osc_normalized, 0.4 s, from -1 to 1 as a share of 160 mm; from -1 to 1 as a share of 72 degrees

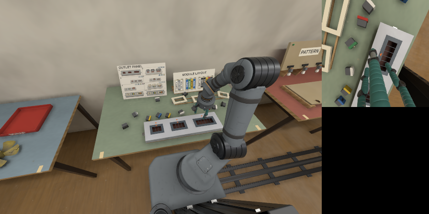R 424 -222 108, 11 -18 -98, -46 -88 11, 68. Base. Camera 15 156 760, 62 -11 -78, -17 -99 0

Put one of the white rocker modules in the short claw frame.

[0.236, 0.297, -0.003, 0.005, 0.006, 0.460, -0.07, 0.000, 0.000, 0.000]
